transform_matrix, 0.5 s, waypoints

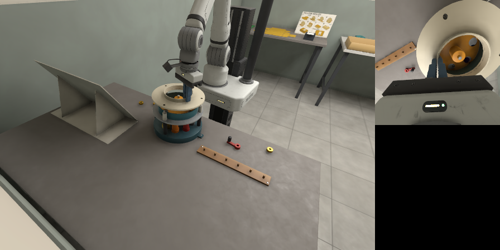R 465 89 196, 0 -1 -100, -30 -95 0, 4. Base. Camera 993 458 578, -64 -44 -63, -59 80 5
matrix: 0.954 -0.298 0.003 0.465 -0.298 -0.954 -0.006 0.089 0.004 0.005 -1.000 0.196; gripper: 0.004
base: 0.000 0.000 0.000

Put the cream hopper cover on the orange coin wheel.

matrix: 0.955 -0.298 -0.009 0.466 -0.298 -0.955 -0.010 0.088 -0.005 0.012 -1.000 0.188; gripper: 0.000
